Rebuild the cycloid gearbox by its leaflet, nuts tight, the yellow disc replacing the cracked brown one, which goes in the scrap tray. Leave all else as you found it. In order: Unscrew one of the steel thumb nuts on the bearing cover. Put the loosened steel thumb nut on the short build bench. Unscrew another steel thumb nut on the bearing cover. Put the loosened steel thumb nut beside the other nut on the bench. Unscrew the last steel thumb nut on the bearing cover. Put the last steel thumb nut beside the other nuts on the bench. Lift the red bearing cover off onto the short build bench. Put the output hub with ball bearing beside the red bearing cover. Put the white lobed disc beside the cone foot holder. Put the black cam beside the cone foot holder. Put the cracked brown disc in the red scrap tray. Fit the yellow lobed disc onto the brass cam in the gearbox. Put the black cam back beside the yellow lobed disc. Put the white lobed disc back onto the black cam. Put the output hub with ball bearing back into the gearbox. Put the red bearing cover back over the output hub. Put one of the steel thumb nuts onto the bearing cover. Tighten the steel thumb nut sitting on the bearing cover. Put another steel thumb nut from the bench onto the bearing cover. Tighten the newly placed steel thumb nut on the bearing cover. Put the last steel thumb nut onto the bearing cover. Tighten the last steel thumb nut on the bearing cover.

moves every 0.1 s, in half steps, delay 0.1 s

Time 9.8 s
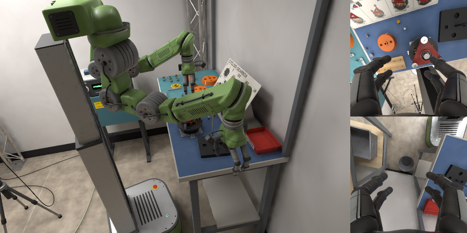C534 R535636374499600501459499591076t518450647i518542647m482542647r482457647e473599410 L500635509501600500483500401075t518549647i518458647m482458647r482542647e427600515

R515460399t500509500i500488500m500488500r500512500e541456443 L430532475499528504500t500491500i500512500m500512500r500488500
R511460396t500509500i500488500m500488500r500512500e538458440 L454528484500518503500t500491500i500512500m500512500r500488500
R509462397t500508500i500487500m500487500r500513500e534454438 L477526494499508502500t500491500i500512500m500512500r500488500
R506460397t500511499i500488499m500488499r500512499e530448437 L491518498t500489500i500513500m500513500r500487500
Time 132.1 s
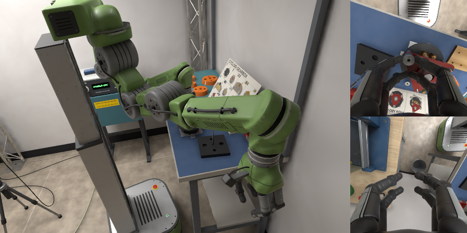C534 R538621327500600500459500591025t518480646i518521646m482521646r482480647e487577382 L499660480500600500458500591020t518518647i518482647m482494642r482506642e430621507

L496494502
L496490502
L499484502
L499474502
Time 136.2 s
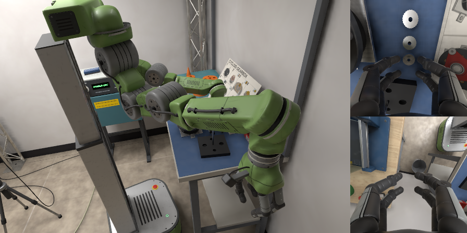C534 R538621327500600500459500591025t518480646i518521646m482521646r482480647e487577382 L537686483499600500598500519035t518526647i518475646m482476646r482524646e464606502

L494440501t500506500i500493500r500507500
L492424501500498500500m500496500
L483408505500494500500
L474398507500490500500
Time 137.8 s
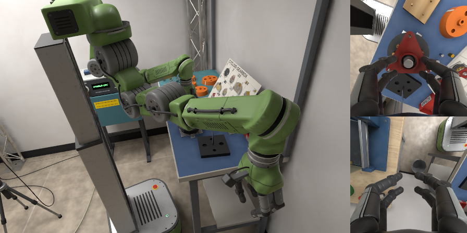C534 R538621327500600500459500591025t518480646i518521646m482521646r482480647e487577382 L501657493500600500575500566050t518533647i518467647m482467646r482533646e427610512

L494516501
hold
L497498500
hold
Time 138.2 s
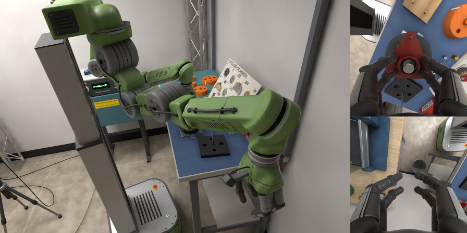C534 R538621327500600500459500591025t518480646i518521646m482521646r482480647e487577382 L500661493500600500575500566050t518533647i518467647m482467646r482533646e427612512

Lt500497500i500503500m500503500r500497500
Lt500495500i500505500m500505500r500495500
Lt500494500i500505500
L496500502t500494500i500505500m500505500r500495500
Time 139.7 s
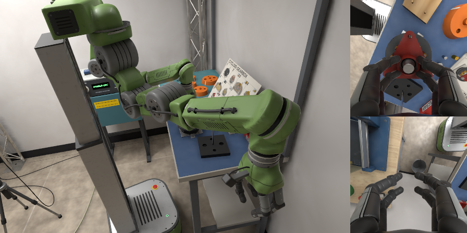C534 R538621327500600500459500591025t518480646i518521646m482521646r482480647e487577382 L500661493500600500575500566032t519524646i518475646m482474646r482524646e427612512

L497470500
L497466500
L497462500
L497450497
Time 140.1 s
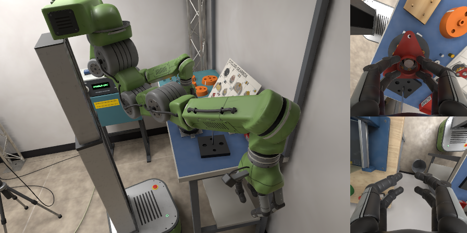C534 R538621327500600500459500591025t518480646i518521646m482521646r482480647e487577382 L500653493500600500575500566032t519523646i518475646m482475646r482524646e427608512

L493442492
L489452481e508482491
L484472469e504496488
L478488451e498500486
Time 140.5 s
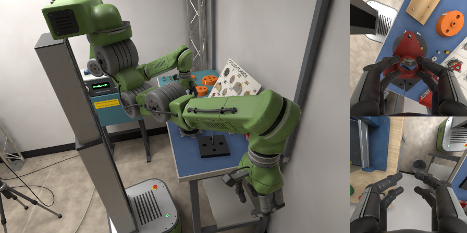C534 R538621327500600500459500591025t518480646i518521646m482521646r482480647e487577382 L499644491500600500575500566032t519523646i518475646m482475646r482524646e428604511

L469496434e494498482
L461500420
L461498415
L464504423
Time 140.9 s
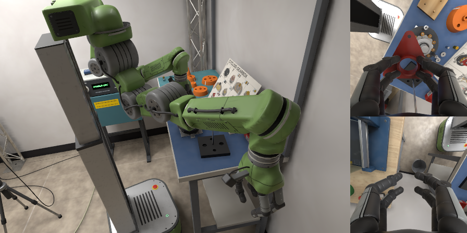C534 R538621327500600500459500591025t518480646i518521646m482521646r482480647e487577382 L493643475500600501575500566032t519523646i518475646m482475646r482524646e427604506

L472516436
Re501498498 L478546454e497530488
L483574466
L488594480
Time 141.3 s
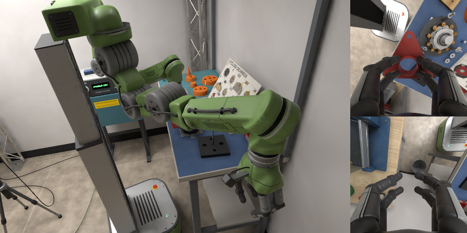C534 R538621327500600500459500591025t518480646i518521646m482521646r482480647e487577382 L488650463499600501575500566032t519523646i518475646m482475646r482524646e426611503

L492598488
L493600492
L495594496
L496576499
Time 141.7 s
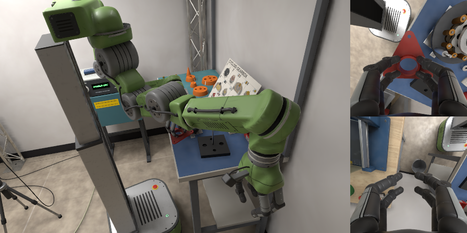C534 R538621327500600500459500591025t518480646i518521646m482521646r482480647e487577382 L486668460499600501575500566032t519523646i518475646m482475646r482524646e425620503

L496558502
L499540502
L497530503
L497518503
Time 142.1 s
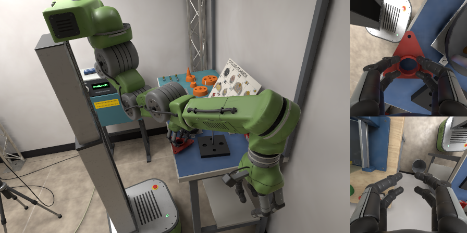C534 R538621327500600500459500591025t518480646i518521646m482521646r482480647e487577382 L486683459499600501575500566032t519523646i518475646m482475646r482524646e424625504

L497510503498500499500
L499502502
hold
L497500500
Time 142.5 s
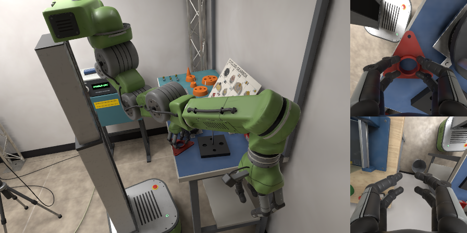C534 R538621327500600500459500591025t518480646i518521646m482521646r482480647e487577382 L486685459500600500575500566032t519523646i518475646m482474646r482524646e423626504

hold
Lt499488496i501519494m501519494r501482494
Lt500496499i500507499m500507499r500494499
Lt500501500i500499500m500499500r500501500
Lt500501500i500499500m500499500r500501500
Lt500501500i500498500m500498500r500501500
Lt500502500i500498500m500498500r500502500
Lt500506500i500495500m500495500r500505500
Lt499508500i500493500m500493500r500507500
Lt499505500i500496500m500495500r500505500
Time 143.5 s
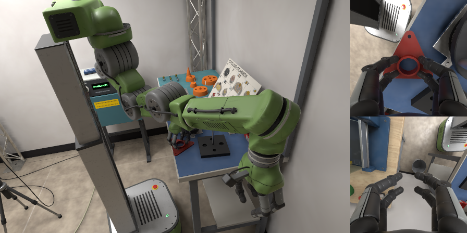C534 R538621327500600500459500591025t518480646i518521646m482521646r482480647e487577382 L486685459500600500575500566041t519528647i518471647m482471646r482529647e423626504

Lm500499500r500502500
hold
hold
L497484500t500495500i500505500m500505500r500495500
L497466500
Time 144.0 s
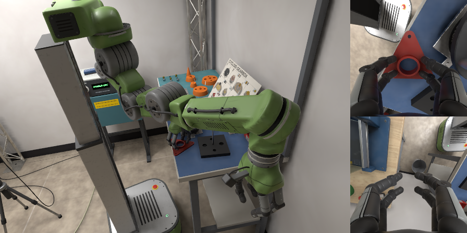C534 R538621327500600500459500591025t518480646i518521646m482521646r482480647e487577382 L486685459500600500575500566050t518533647i518467647m482467646r482533646e423626504

L499444502t500495500i500505500m500505500r500495500
L499428504t500499500i500501500m500501500r500499500
L502410507t500495499i500507499m500507499r500493499
L504400511t500498500i500502500m500502500r500498500
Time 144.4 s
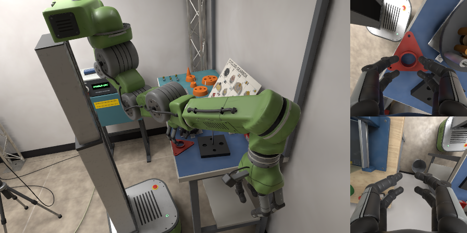C534 R538621327500600500459500591025t518480646i518521646m482521646r482480647e487577382 L486672460500600500575500566040t518528647i518472647m482472647r482528647e424621504

L509402520t500495499i500507499m500507499r500493499
L515418533t500500501i500499500m500500501r500501500
L523448544t500501500i500499500
L529474557r500502501
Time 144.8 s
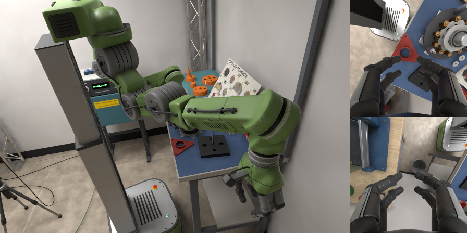C534 R538621327500600500459500591025t518480646i518521646m482521646r482480647e487577382 L489655464500600499575500566031t518524646i518477646m482477646r482523646e426614504

L536492573m500499500
L543498583
L543498581
L536498570
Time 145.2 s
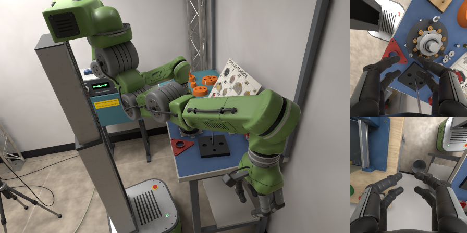C534 R538621327500600500459500591025t518480646i518521646m482521646r482480647e487577382 L498652480499600499575501566035t518526646i518475646m482475647r482525647e430611508

L524504550
L513512531
L506524515
L501534506
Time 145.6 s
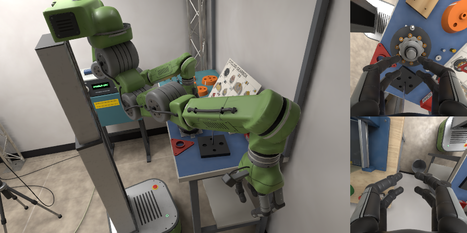C534 R538621327500600500459500591025t518480646i518521646m482521646r482480647e487577382 L503653489499600500575501566035t518526646i518475646m482475647r482525647e431611510

L497536503
L497528500
L497514500
hold
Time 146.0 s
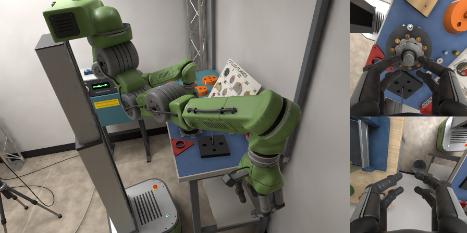C534 R538621327500600500459500591025t518480646i518521646m482521646r482480647e487577382 L503661490499600500575500566035t518526646i518475646m482475647r482525647e431615510

hold
hold
Lt500495500i500505500m500506500r500494500
Lt500489500i500510500m500511500r500489500
Lt500498500i500503500m500504499r500496499
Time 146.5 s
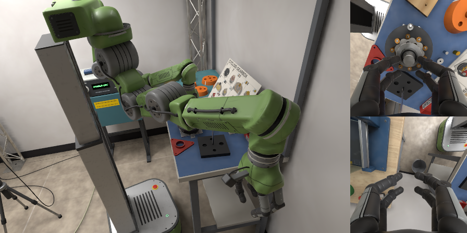C534 R538621327500600500459500591025t518480646i518521646m482521646r482480647e487577382 L503661490500600500575500566030t518523646i518477646m482477647r482523647e431615510

Lt500494498i500510497m500511496r500489496
Lt500489496i500516494m500516493r500484493
Lt500486495i500520493m500519493r500481493
Lm500513495
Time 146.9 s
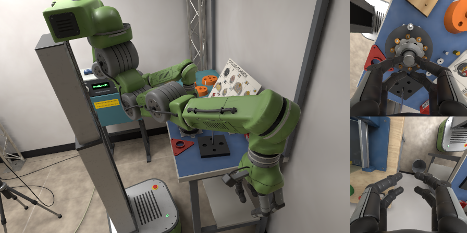C534 R538621327500600500459500591025t518480646i518521646m482521646r482480647e487577382 L503661490500600500575500566019t518518646i518483645m482492642r482508642e431615510

Lt500487495i500519493
Lm500508497
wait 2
L497484500
L497468500
L499456502
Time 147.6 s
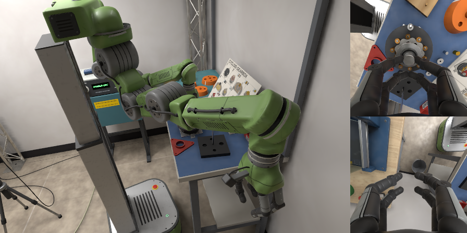C534 R538621327500600500459500591025t518480646i518521646m482521646r482480647e487577382 L503659490500600500575500566018t518518646i518483646m482494642r482506642e431614510

L496454502
L496452502
L497452500500498500500
L498454490500492500500
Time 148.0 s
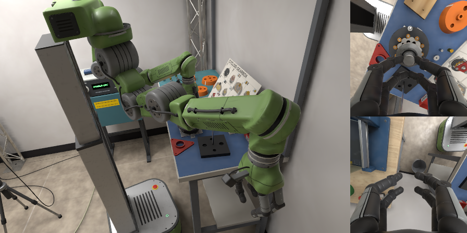C534 R538621327500600500459500591025t518480646i518521646m482521646r482480647e487577382 L503649490500600500575500566018t518518646i518483646m482494642r482506642e432608510

L497460475500482500500
L497474446500460500500e516476477
L497488421500438500500e518478468
L495498401500424500500e520484459
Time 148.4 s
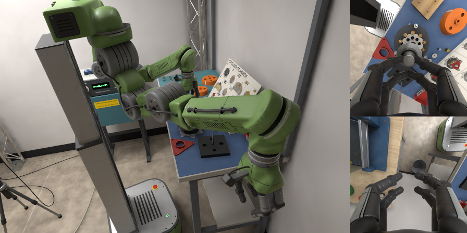C534 R538620327500600500459500591025t518480646i518521646m482521646r482480647e487577382 L503643484500600500564500577018t518518646i518483646m482494642r482506642e434605508

L492506391500418500500e522492453
L492518391498416499500
L494528395498418499500
L495546404498424499500
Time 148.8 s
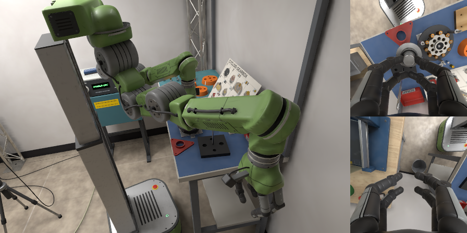C534 R538621327500600500459500591025t518480646i518521646m482521646r482480647e487577382 L503645462500600501511499599018t518518646i518483646m482494642r482506642e438603498

L495564414498434499500
L494580437497450497500
L495586458497466497500
L496580479496482499500
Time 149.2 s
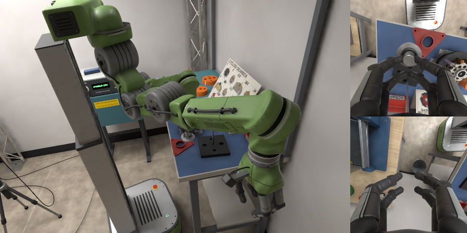C534 R538621327500600500459500591025t518480646i518521646m482521646r482480647e487577382 L502660442499600502461498592018t518518646i518483646m482494642r482506642e442614488

L498562493496492499500
L497546500497498497500
L497534503
L497520503
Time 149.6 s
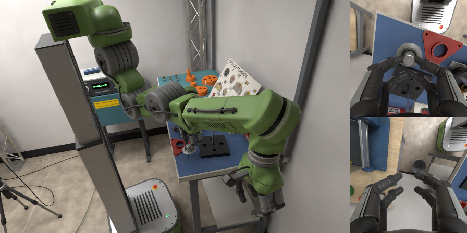C534 R538621327500600500459500591025t518480646i518521646m482521646r482480647e487577382 L502673440500600501456499590018t518518646i518483646m482494642r482506642e441618488

L496510502
hold
hold
L499498502
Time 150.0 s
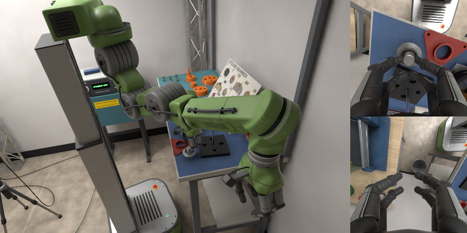C534 R538621327500600500459500591025t518480646i518521646m482521646r482480647e487577382 L502675440500600500456500590018t518518646i518483646m482494642r482506642e441619488

hold
Lt500490497i500514495m500506498r500494498
Lt500497499i500505498m500502499r500498499
Lt500501500i500499500m500499500r500501500
Li500499500m500499500
Lt500502500i500498500m500498500r500502500
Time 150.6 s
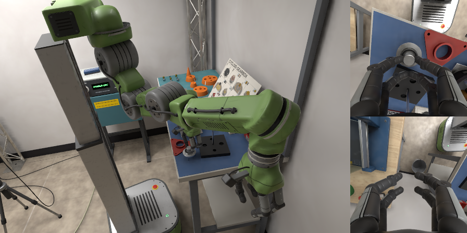C534 R538621327500600500459500591025t518480646i518521646m482521646r482480647e487577382 L502675440500600500456500590023t518520646i518481646m482492643r482508643e441619488

Lt500502500i500498500m500498500r500502500
Lt500506500i500494500m500492501r500508501
Lm500487502r500513502
Lt500503500m500486503r500513503
Lm500490502r500510502
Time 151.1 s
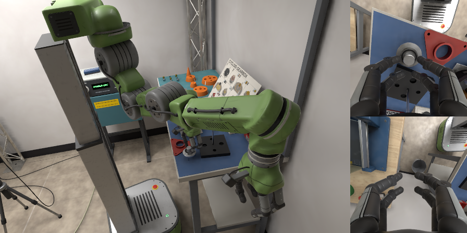C534 R538621327500600500459500591025t518480646i518521646m482521646r482480647e487577382 L502675440500600500456500590034t518525646i518476646m482481645r482519645e441619488

Lm500494502r500506502
hold
hold
L497484500t500496500i500504500m500504500r500496500
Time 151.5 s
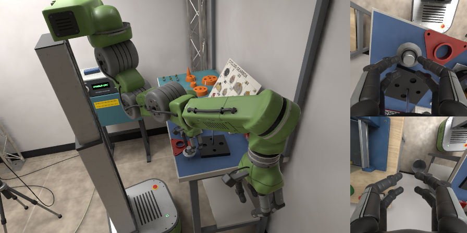C534 R538621327500600500459500591025t518480646i518521646m482521646r482480647e487577382 L502675440500600500456500590034t518525646i518475646m482476647r482524647e441619488

L497466503m500504500
L497446510500506500500t500499500i500501500m500501500r500499500
L495432522500514500500t500496499i500506498m500507498r500493498
L495428547500532500500t500499500i500501500m500501500r500499500
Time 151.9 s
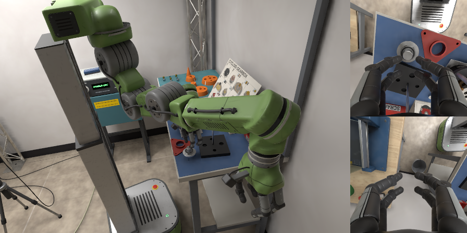C534 R538621327500600500459500591025t518480646i518521646m482521646r482480647e487577382 L502665442500600499461501592027t518522646i518479646m482479646r482521646e441617489

L496436576502552501500t500496499i500507499m500507498r500493498
L495452596502566501500t500490497i500514496m500514495r500486495
L495466606502574501500t500500501i500499501m500498501r500502501
L494480610502576501500
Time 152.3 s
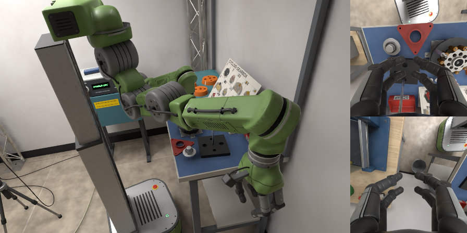C534 R538621327500600500459500591025t518480646i518521646m482521646r482480647e487577382 L501655458500600499497501600011t518515644i518488644m482489643r482511643e438614496

L494488610503578500500t500506502i500491503
L494494610503578500500
L493498607503576503500
L496508592503564503500
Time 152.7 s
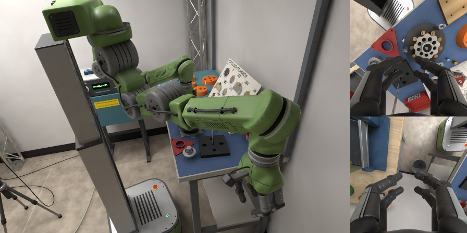C534 R538621327500600500459500591025t518480646i518521646m482521646r482480647e487577382 L501653484500600499557501582024t518520646i518480647m482480647r482520647e430610509

L496518572503550500500
L496524543501530498500e487500513
L496526517e493502505
L496520505503502500500
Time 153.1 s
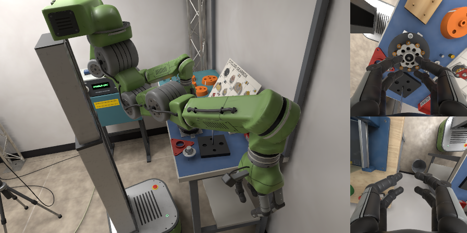C534 R538620327500600500459500591025t518480646i518521646m482521646r482480647e487577382 L500657494500600499575501567025t518520646i518480647m482480647r482520647e427610512

L496512502
hold
L499500502
hold
hold
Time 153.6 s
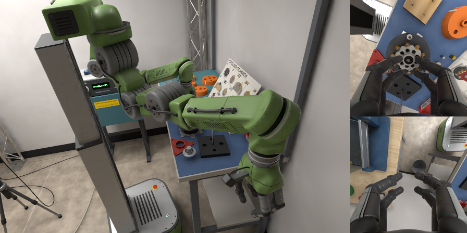C534 R538621327500600500459500591025t518480646i518521646m482521646r482480647e487577382 L500659494500600500575500566025t518520646i518480647m482480647r482520647e427611512

L497508500
L497518500
L497526500
L499530502498502499500
L497526503
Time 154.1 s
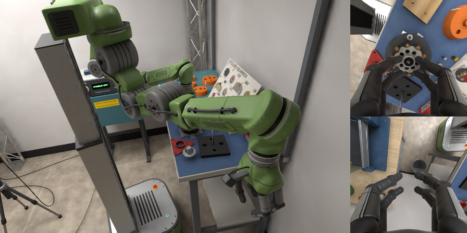C534 R538621327500600500459500591025t518480646i518521646m482521646r482480647e487577382 L500662494500600500575500566025t518520646i518480647m482480647r482520647e426612512

L496518502
L497510500
L497502500500500500500
hold
